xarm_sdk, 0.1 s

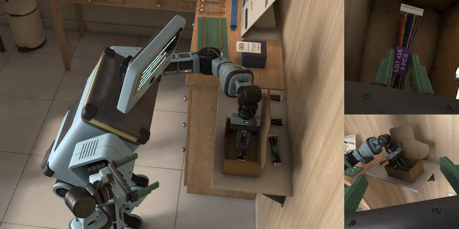R 230 -367 314, 75 65 -7, 65 -76 -6, 110. L 551 -16 53, -1 -42 -91, -100 2 0, 23. Base. Camera 394 -1141 1417, -7 67 -74, 99 11 1
right.set_servo_cartesian([229.7, -367.2, 313.6, -141.8, -84.8, 2.5])
right.set_gripper_position(850)
left.set_servo_cartesian([550.5, -16.3, 52.8, 180.0, -24.6, -91.0])
left.set_gripper_position(177)
base.move(0.0, 0.0, 0.0)

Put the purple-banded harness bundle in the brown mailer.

left.set_servo_cartesian([550.5, -16.3, 33.8, 180.0, -24.6, -91.0])
left.set_gripper_position(3)
base.move(0.0, -0.1, 0.0)
